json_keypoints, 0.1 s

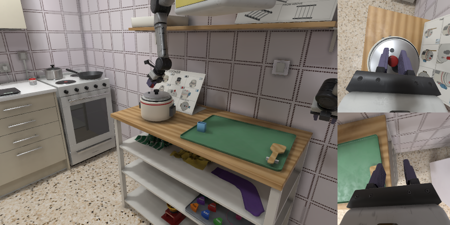R 437 -146 1068, 62 34 -71, 48 -88 -1, 45. L -33 635 1079, -28 58 -76, 90 44 0, 25. Base. Camera -420 -624 1372, 35 87 -35, 93 -37 0
{"right": {"points": [362.7, -187.0, 1153.4, 421.5, -117.6, 1068.7, 452.5, -174.9, 1068.3]}, "left": {"points": [0.9, 565.8, 1170.8, -12.5, 645.3, 1079.1, -53.0, 625.6, 1079.0]}, "base": [0.0, 0.0, 0.000]}

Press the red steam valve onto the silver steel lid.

{"right": {"points": [362.7, -187.3, 1153.5, 421.5, -117.9, 1068.7, 452.5, -175.3, 1068.4]}, "left": {"points": [0.5, 569.9, 1166.0, -25.7, 643.0, 1074.0, -43.6, 634.1, 1074.2]}, "base": [-0.1, 0.0, 0.000]}
